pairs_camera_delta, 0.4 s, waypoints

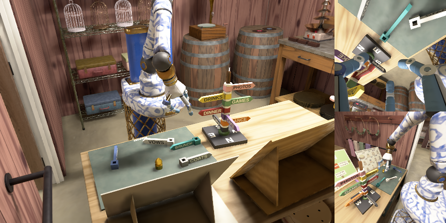R 71 -15 1142, 37 71 60, -53 -37 77, 64, tips 0 -54 147, 22 13 146, -34 20 147. Base. Camera 731, -4 -88 -48

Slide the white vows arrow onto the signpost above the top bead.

position x=-57 y=+72 z=+40 rotation rx=-0.4 ry=+18.7 rz=+15.9 grip=-1 thumb thumb_x=+0 thumb_y=+0 thumb_z=+0 index index_x=+0 index_y=+0 index_z=+0 middle middle_x=+0 middle_y=-1 middle_z=+0 | base forward=+1 left=+0 turn_left=+0.0
